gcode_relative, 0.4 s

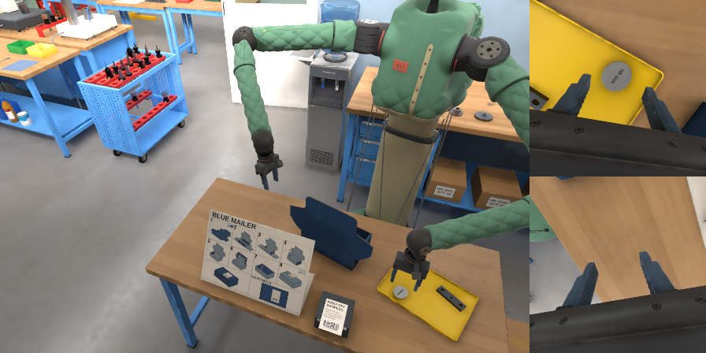R 721 -313 228, 0 16 -99, 100 0 0, 58. L 748 315 78, 14 2 -99, 16 -99 0, 72. Base. Camera 1587 369 1212, -58 -48 -65, -61 79 -4

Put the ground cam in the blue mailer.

T1 G91 G1 X-0.3 Y0.1 Z0.2
T2 G91 G1 X-1.0 Y-1.0 Z-18.2
